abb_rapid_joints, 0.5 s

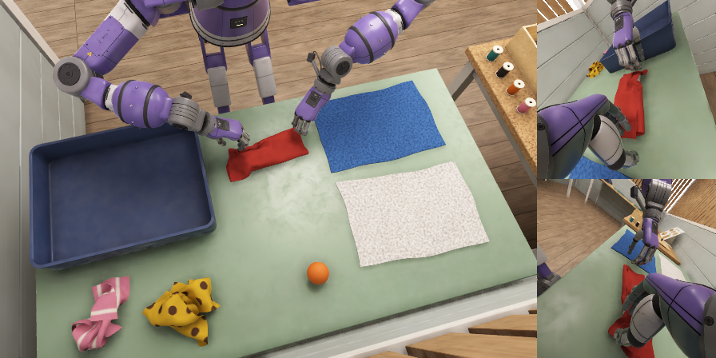R joints 81 62 -71 127 82 -53 -27, 374 -106 57, 4 0 -100, 11 99 1, 33, tips 15 23 125, 21 71 125, 4 71 125, -12 70 122. L joints 113 69 -115 139 44 -40 33, 357 132 48, 2 1 -100, -60 80 0, 35, tips 15 -21 124, 21 -72 125, 4 -72 125, -13 -72 122. Torso joints 403. Base. Camera 899 -129 1040, -36 10 -93, 25 97 1
T_ROB_R: MoveAbsJ [81.2,62.1,-71.2,127.1,81.7,-53.1,-26.8], vmax, fine, tool0;
T_ROB_R: g_MoveTo 33.0;
T_ROB_R: Set_thumb [15.5,22.8,124.5];
T_ROB_R: Set_index [20.6,70.6,125.2];
T_ROB_R: Set_middle [4.0,70.9,125.3];
T_ROB_R: Set_ring [-12.2,70.2,122.0];
T_ROB_L: MoveAbsJ [113.4,69.4,-115.1,139.3,44.2,-39.6,33.0], vmax, fine, tool0;
T_ROB_L: g_MoveTo 35.5;
T_ROB_L: Set_thumb [15.1,-21.4,124.2];
T_ROB_L: Set_index [21.1,-71.7,125.1];
T_ROB_L: Set_middle [4.0,-72.1,125.2];
T_ROB_L: Set_ring [-12.9,-72.2,122.0];
Set_torso [403.5];
Set_base [0.0,0.0,0.0];

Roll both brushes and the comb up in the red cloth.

T_ROB_R: MoveAbsJ [78.2,64.2,-71.5,129.8,72.7,-48.2,-23.7], vmax, fine, tool0;
T_ROB_R: g_MoveTo 16.2;
T_ROB_R: Set_thumb [14.9,31.5,124.6];
T_ROB_R: Set_index [20.6,62.3,125.2];
T_ROB_R: Set_middle [4.0,60.9,125.3];
T_ROB_R: Set_ring [-12.2,58.2,122.0];
T_ROB_L: MoveAbsJ [114.1,68.8,-116.9,137.5,45.8,-37.0,24.6], vmax, fine, tool0;
T_ROB_L: g_MoveTo 35.1;
T_ROB_L: Set_thumb [15.3,-21.4,124.1];
T_ROB_L: Set_index [21.1,-71.8,125.0];
T_ROB_L: Set_middle [4.1,-72.1,125.1];
Set_base [0.0,0.2,0.0];
